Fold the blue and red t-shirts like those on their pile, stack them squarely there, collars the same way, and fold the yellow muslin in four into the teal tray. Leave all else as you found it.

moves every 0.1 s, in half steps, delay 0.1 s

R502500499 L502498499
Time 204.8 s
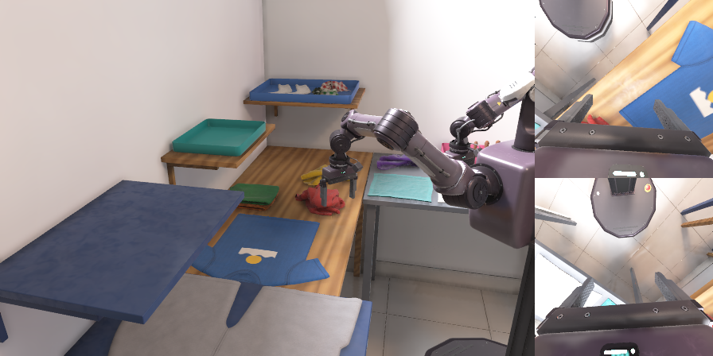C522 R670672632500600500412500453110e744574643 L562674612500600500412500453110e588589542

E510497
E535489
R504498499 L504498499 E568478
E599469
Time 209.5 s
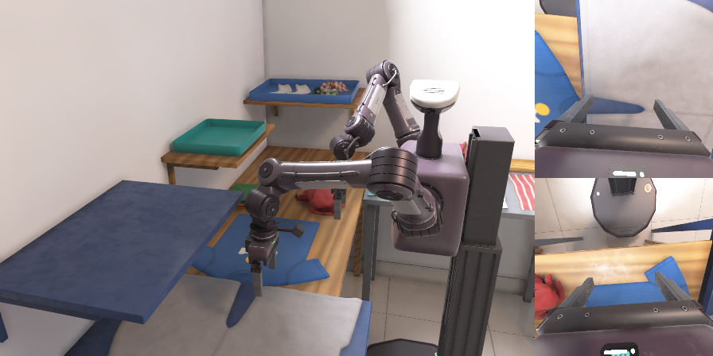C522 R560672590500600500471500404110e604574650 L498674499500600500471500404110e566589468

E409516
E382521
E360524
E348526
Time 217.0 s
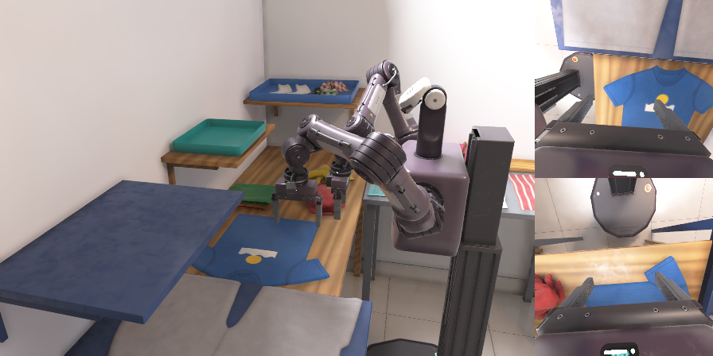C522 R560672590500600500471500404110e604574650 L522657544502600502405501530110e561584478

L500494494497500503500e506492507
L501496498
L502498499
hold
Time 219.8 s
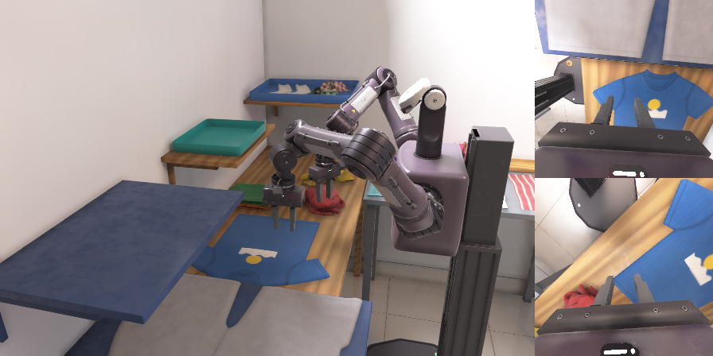C522 R550674617500600500419500442036e606583665 L512662544500600499405500530036e557584483

R484510536500532500500 L489524503
R485510534500532500500 L490526503
R485510532500534500500 L490526503
R486510529501534502500 L490526501
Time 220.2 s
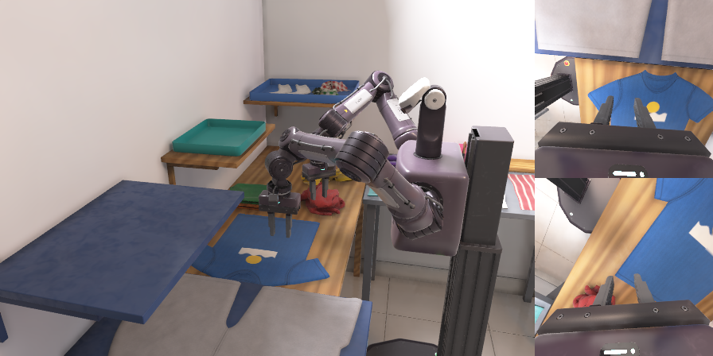C522 R546676625500600499407500464036e605587669 L509668545500600499405501530036e554586485

R486512529502532501500 L490528503
R484514530502532499500 L492530502
R483514528500532500500 L492532502
R485514526500532500500 L492534500e476522503
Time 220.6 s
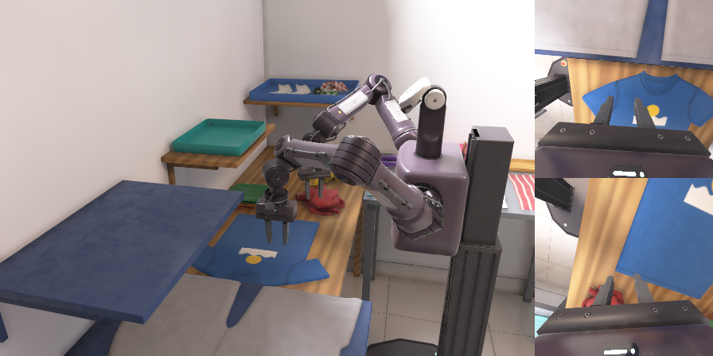C522 R542679632500600500401500488036e604590671 L507674546500600499405500530036e550588486

R485516526500532500500 L492534502e475526501
R484518522501532502500 L492536502
R484518522501532502500 L492536502
R485524521500528500500 L494538502
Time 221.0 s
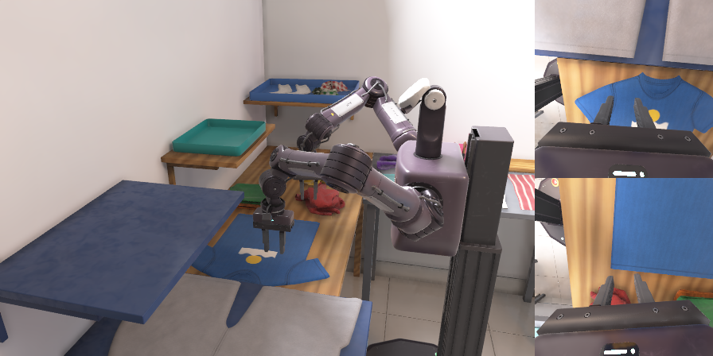C522 R538683638500600500401500516036e601594673 L505684546500600500405501530036e545594486

R485532519500522500500 L494544502e473532502
R486546515501514502500 L494548502e471538500
R487560512e471540513 L496552499e473536502
R490558509500500500500e472542511 L498548501e478534503
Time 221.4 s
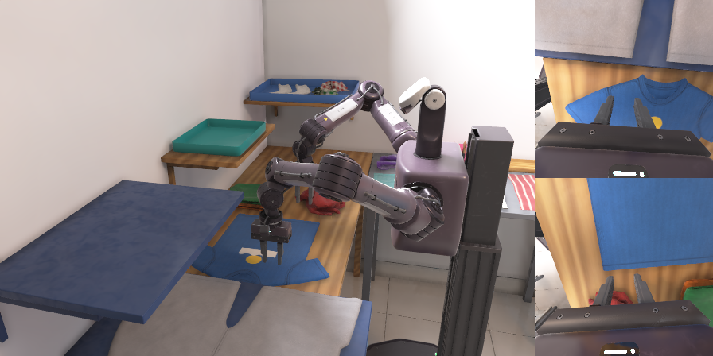C522 R534690641500600500405500530036e598597674 L503692547500600499405501530036e541599486

R494546508e477534507 L501536502e482532501
R499526502e485524507 L500520500
R502508499
hold
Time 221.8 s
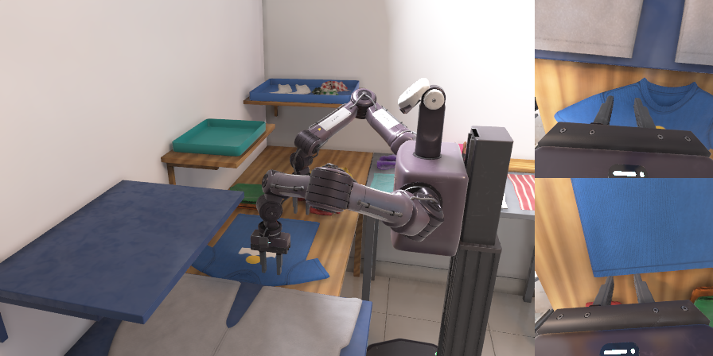C522 R533701643500600500405500530036e594604677 L502701547500600500405500530036e537605486

L504498499
hold
hold
hold
L499498498
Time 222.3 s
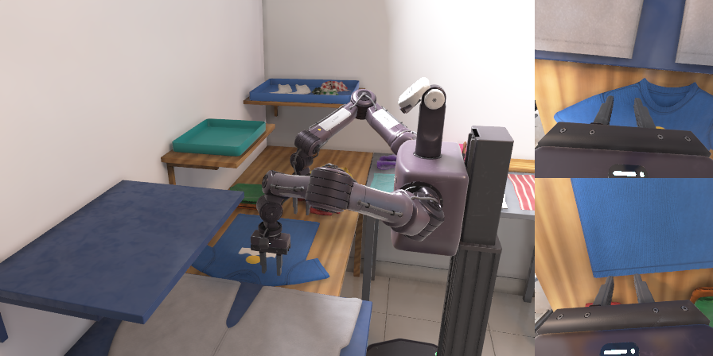C522 R533701643500600500405500530036e594605677 L502701547500600500405500530036e537605486

R504498499
hold
R502498499
hold
L502500499
R502504499 L502504501
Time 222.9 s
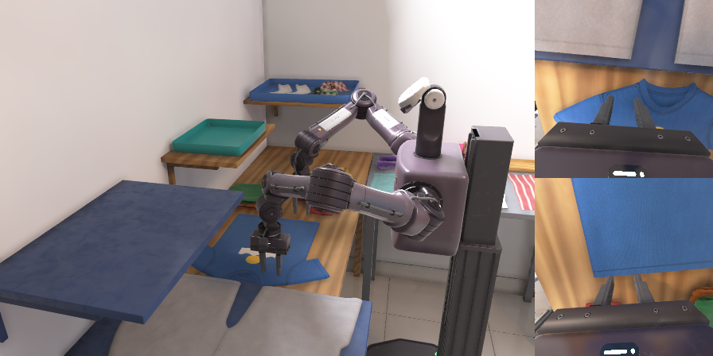C522 R533701643500600500405500530036e594604677 L502701547500600500405500530036e537605486

R501510498 L505510503
R499518498 L503518503
R499522498 L503522503
R499522496 L503524503
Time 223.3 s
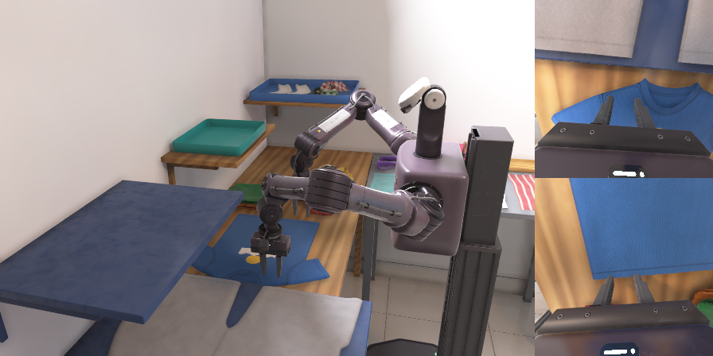C522 R533703643500600500405500530036e593606677 L502703547500600500405500530036e536606487

R499522496e488520502 L504522505501502502500e488524502
R501518498e489524505 L504518505e489526499
R502512499e493520504 L502512501e490520501
Re494510502 L502504499
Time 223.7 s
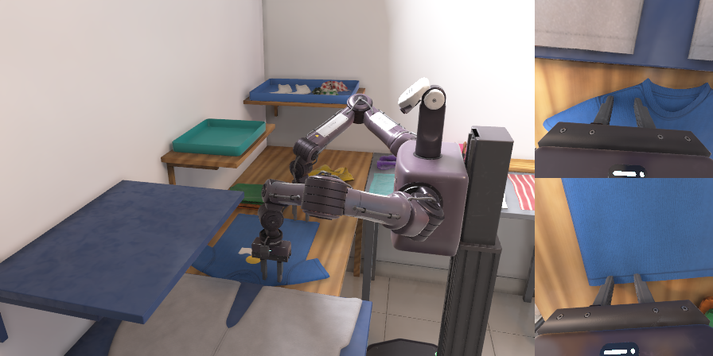C522 R532708642500600500405500530036e591609678 L503708548500600500405500531036e534610487

hold
hold
hold
R502500499 L502500499
R502502499 L502504499
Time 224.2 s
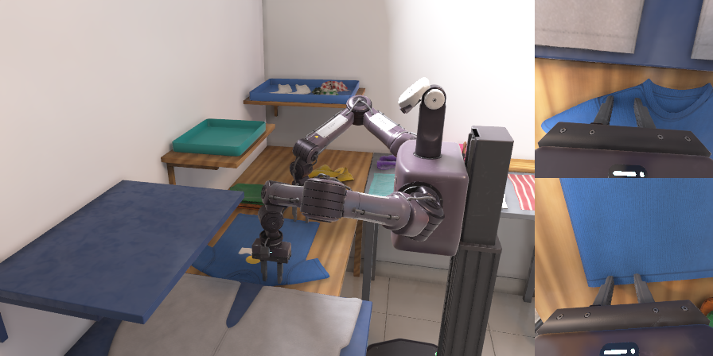C522 R532709642500600500405500530036e591610678 L503709548500600500405500531036e534611487

R502502499 L502506499
L502504499
R502502499 L502504499
L502506499
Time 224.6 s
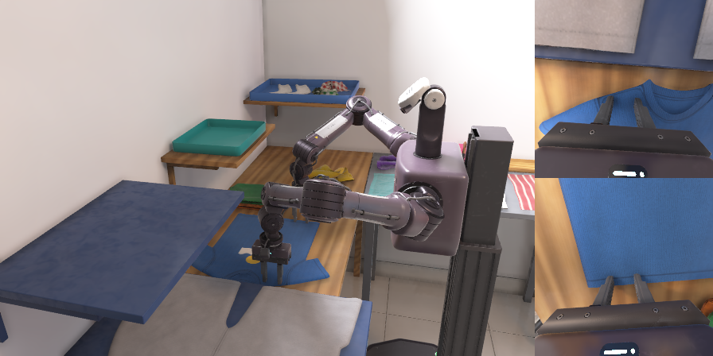C522 R532709642500600500405500530036e591611678 L503710548500600500405500531036e534612487

hold
hold
hold
R502502499 L502506499
R502504499
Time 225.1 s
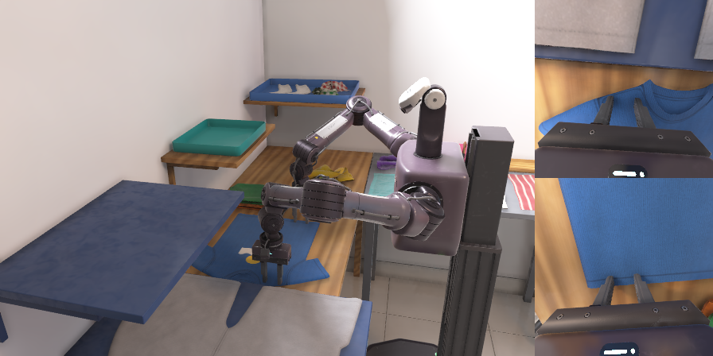C522 R532710642500600500405500530036e591611678 L503710548499600500405499531036e534612487

hold
L502504499
R502502499
hold
R502502499 L502506499
hold
R502504499
L502504499
hold
R502504499500500500494 L502506499500500500493
hold
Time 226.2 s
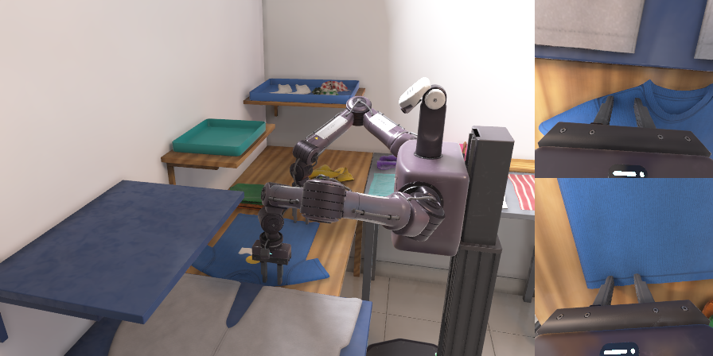C522 R532710642500600500405500530036e590611678 L503710548499600500405499531036e533612487

R502502499500500500494 L502504499
hold
R502504499 L502506499
hold
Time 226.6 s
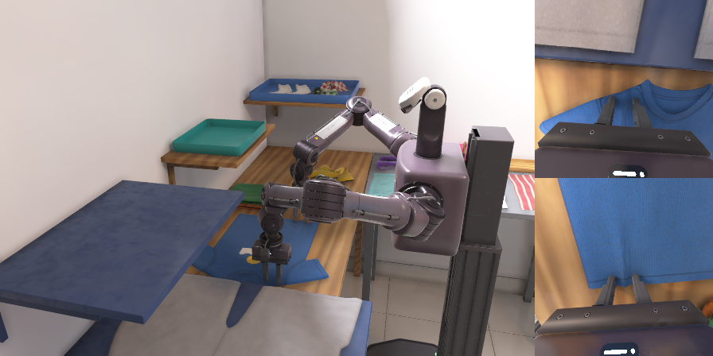C522 R532710642500600500405500530030e590611678 L503710548499600500405499531030e533612487

R502504499500500500494 L502504499500500500495
hold
hold
L504506499
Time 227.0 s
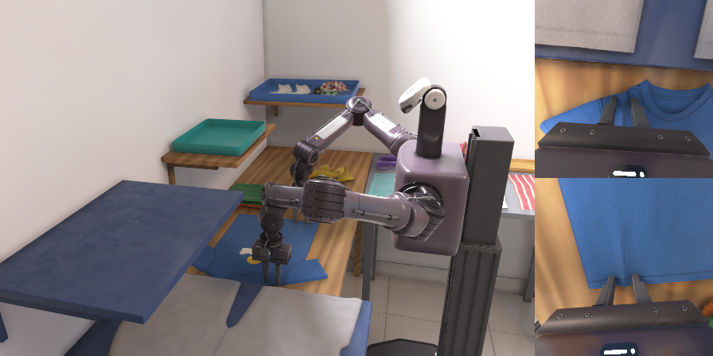C522 R532710642500600500405500530030e590611678 L503710549499600500405499531025e533612487

hold
hold
R502504499500500500495 L501506498499500498495
hold
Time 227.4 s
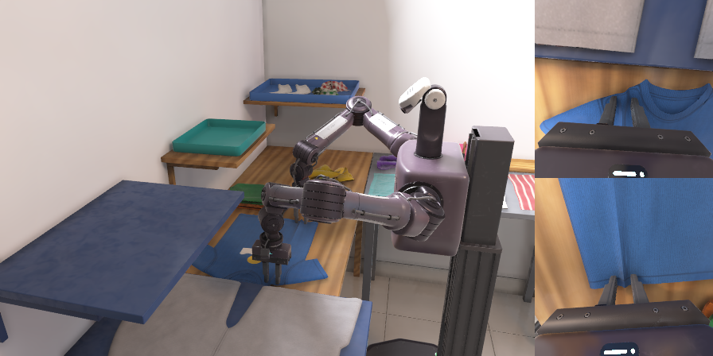C522 R532710642500600500405500530020e590611678 L503710549499600500405499531025e533612487

hold
R502502499
R502504499500500500495 L504506499500500500494
hold
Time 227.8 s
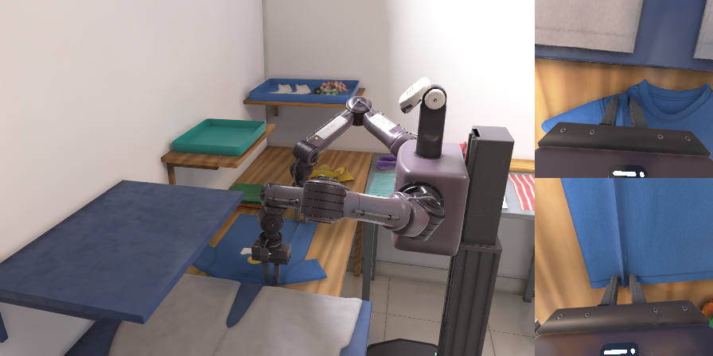C522 R532710642500600500405500530015e590611678 L502710549500600500405500531015e533612487

hold
L504504499
R502502499498500501495 L503504497500500500495
L503506497
R502504499500500500497 L504506499499500498497
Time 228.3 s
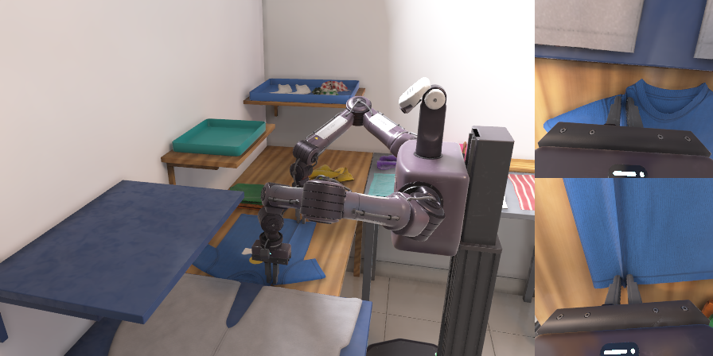C522 R532710642500600500405500530010e590611678 L503710549499600501405499531010e534612486

hold
L501506498498500501503
hold
L503506497500500500495
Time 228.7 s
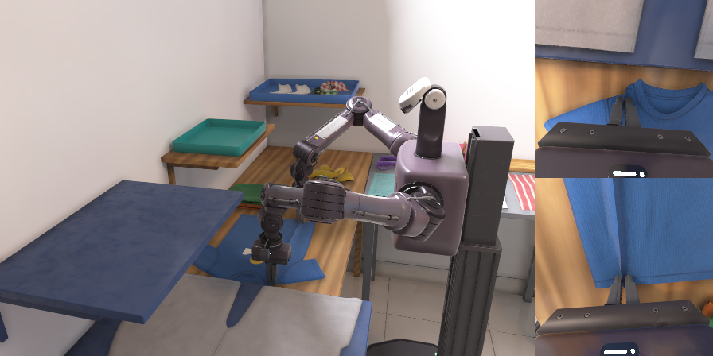C522 R532710642499600500405499530006e590611678 L503710549499600500405499531005e533612487

hold
hold
hold
hold
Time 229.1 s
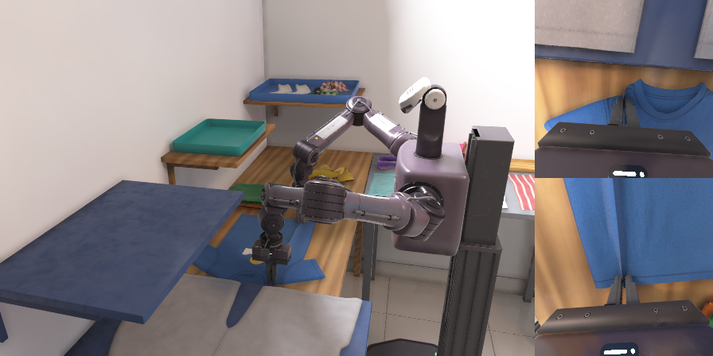C522 R532710642499600500405499530006e590611678 L503710549499600501405499531003e534612486

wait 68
R502500499
hold
R500500500500500500495
hold
R502500499
hold
hold
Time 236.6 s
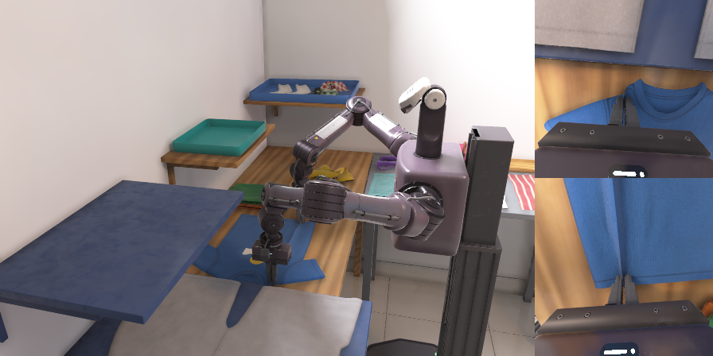C522 R532710642500600500405500530004e590611678 L503710549499600501405499531003e534612486

hold
R502500499500500500509
hold
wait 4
R500500500500500500494
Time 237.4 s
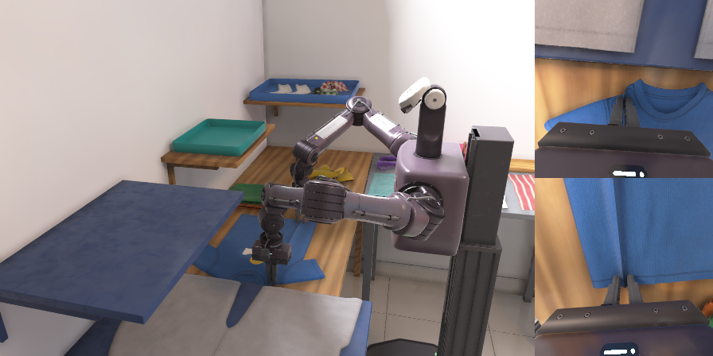C522 R532710642500600500405500530013e590611678 L503710549499600501405499531003e534612486

R502500499500500500494
R501500498500500500494
hold
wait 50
R502496499 L504500499
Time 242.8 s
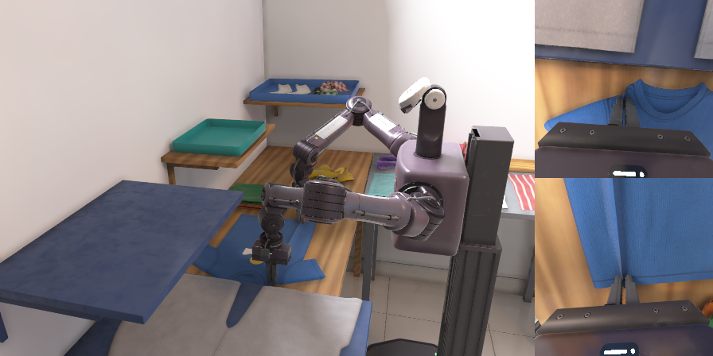C522 R532710642500600500405500530005e590611678 L503710549499600501405499531003e534612486

R504490501 L506490498
R506478500 L506478498
R508466500 L506466498499498498500
R508458500 L508456498
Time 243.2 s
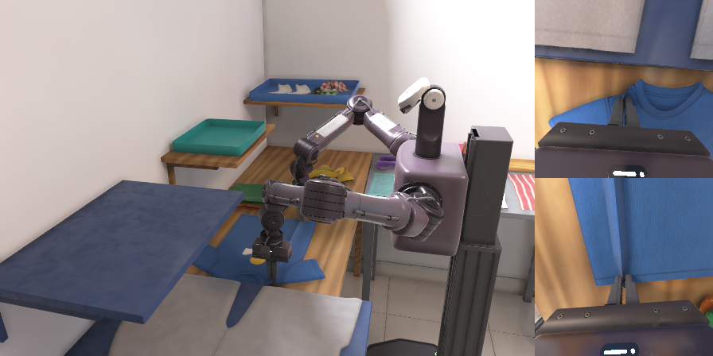C522 R533706642500600500405500530005e592609679 L503706548500600500405500530003e535611485

R508454498 L508452498
R508456498 L508456500498500501500
R508464500 L506464500
R504472501 L506472498
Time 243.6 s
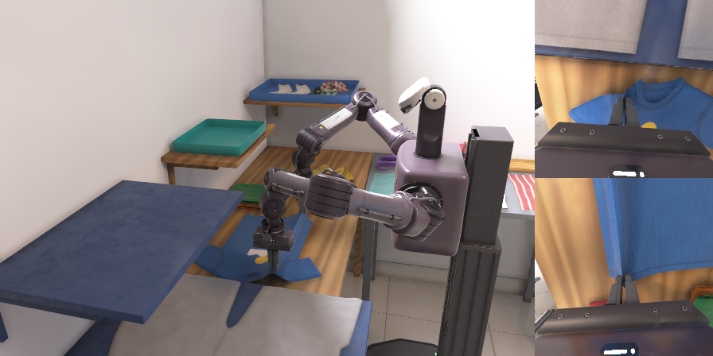C522 R534698642500600500405500530005e595607679 L505698548500600500405500530003e536608484

R504480499 L504480499499500498500
L504490499
R502496499 L502496499
hold
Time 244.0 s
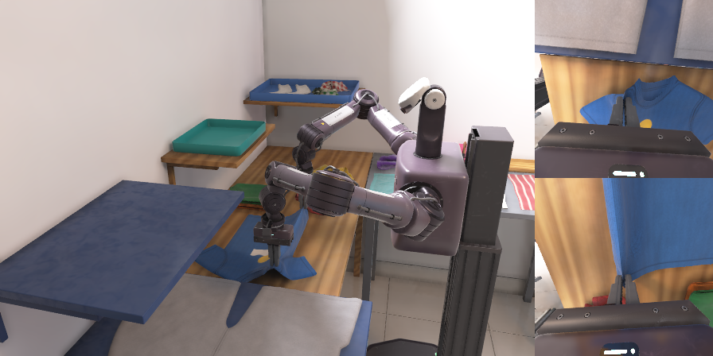C522 R534694642500600500405500530005e596605679 L505694548501600499405501530003e537606484

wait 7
L502498499
R506492500 L506492498
R510484499 L510484497
R516474497 L516472497e511484495
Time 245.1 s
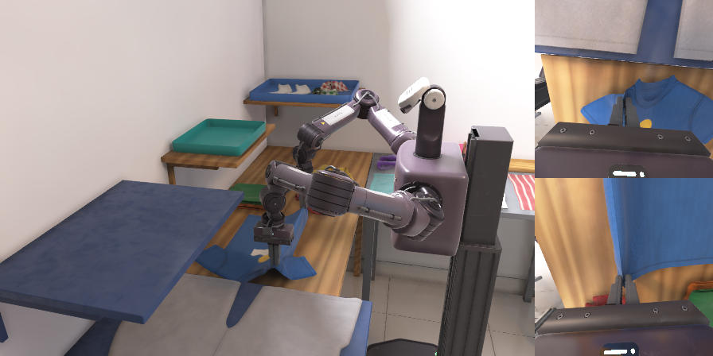C522 R535693642500600500405500530005e597605679 L505693548501600499405501530003e537606484

R520466496 L520464496e518472497
R524458495e520470492 L524458495e522466497
R525452494e525458486 L526454496500500500500e524468495
R528450496e527460486 L528452496e525468494
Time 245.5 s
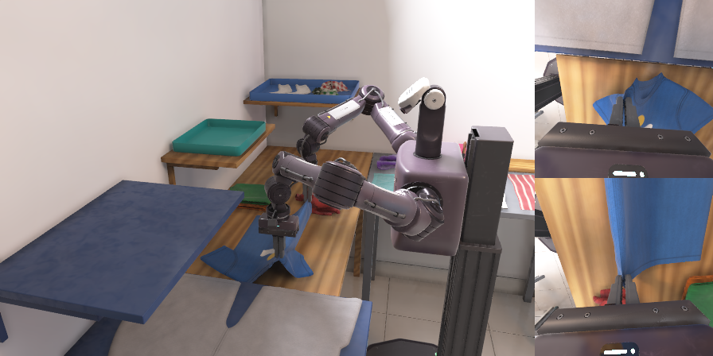C522 R539685641500600500405500530005e601601679 L510685547501600500405501530003e541601483

R528452496e528464487 L527452494500500500500e527468494
R524458497e522474489 L524456495e525472494
R522464496 L520462498500500500500e525474499
R516472497499500498500 L516472497e521478500
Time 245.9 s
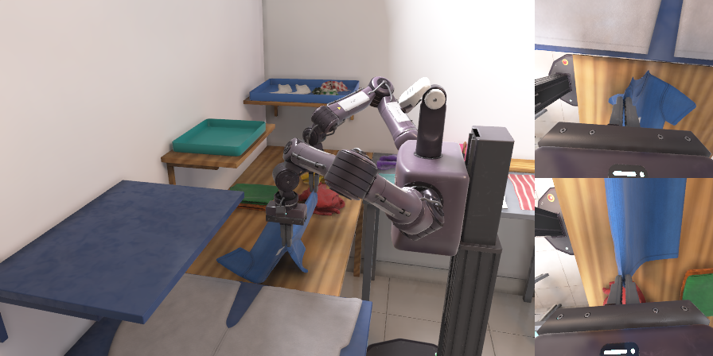C522 R544676640500600500405500530005e608593677 L515676546500600500405500530003e548594480

R512480498 L512480498e515482502
R506490498
R502496499 L502496499
hold
